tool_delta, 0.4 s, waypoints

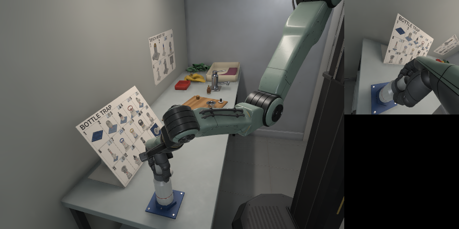R -81 469 504, 0 100 0, -49 -1 87, 44, tips 20 24 149, 31 87 150, 8 87 150, -14 51 70. Base. Camera 617, -5 47 88, 100 10 0

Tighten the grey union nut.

R500501500500500494502t499499500i500501500m500501500r500500500
